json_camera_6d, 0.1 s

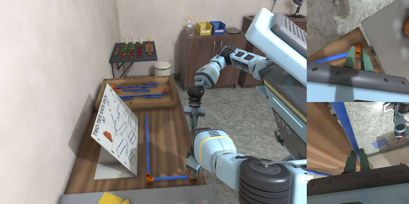R 222 149 1097, -5 100 5, 99 6 -15, 11. L 182 303 837, 3 83 55, -64 44 -63, 15. Base. Camera 770, -3 -83 -55
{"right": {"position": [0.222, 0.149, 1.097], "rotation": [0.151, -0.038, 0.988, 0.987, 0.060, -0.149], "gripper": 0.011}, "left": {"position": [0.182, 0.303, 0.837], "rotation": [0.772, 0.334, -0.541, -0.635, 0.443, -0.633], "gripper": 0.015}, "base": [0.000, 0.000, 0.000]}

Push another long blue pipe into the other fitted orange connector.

{"right": {"position": [0.222, 0.150, 1.095], "rotation": [0.152, -0.038, 0.988, 0.987, 0.060, -0.149], "gripper": 0.000}, "left": {"position": [0.183, 0.303, 0.837], "rotation": [0.772, 0.334, -0.541, -0.635, 0.443, -0.633], "gripper": 0.000}, "base": [0.000, 0.000, 0.000]}
